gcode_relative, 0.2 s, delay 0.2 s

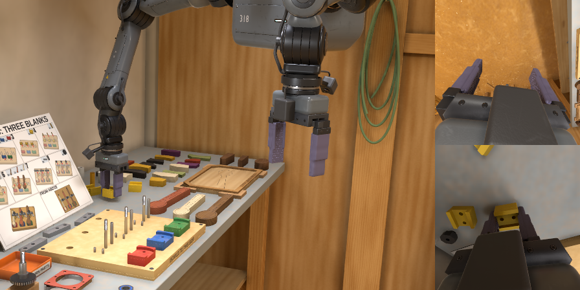R 222 -524 888, 0 0 -100, -36 93 0, 39. L 317 378 1194, 0 0 -100, 0 -100 0, 94. Base. Camera 1069 1159 1456, -58 -78 -22, -81 59 4

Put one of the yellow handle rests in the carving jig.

T1 G91 G1 X8.4 Y35.0 Z21.7 A0.0 B-0.1 C1.8 S0.0
